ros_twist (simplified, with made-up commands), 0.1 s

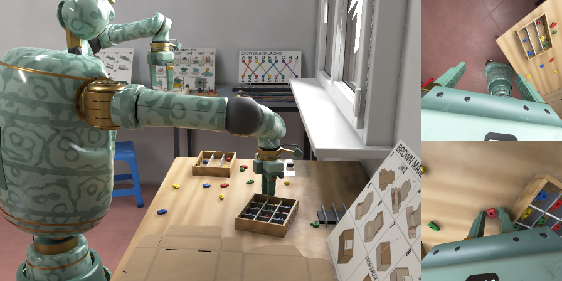R 547 -304 15, 0 -1 -100, -32 -95 1, 30. L 487 219 283, 0 0 -100, 0 -100 0, 110. Base. Camera -311 -1260 574, 54 79 -29, 82 -57 -1

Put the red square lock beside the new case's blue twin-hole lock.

right_twist: {linear: {x: 0.000, y: 0.000, z: 0.000}, angular: {x: 0.00, y: 0.00, z: 0.00}}
right_gripper: {position: 0.015}
left_twist: {linear: {x: 0.000, y: 0.000, z: 0.000}, angular: {x: 0.00, y: 0.00, z: 0.00}}
left_gripper: {position: 0.110}
cmd_vel: {linear: {x: 0.000, y: 0.000}, angular: {z: 0.00}}
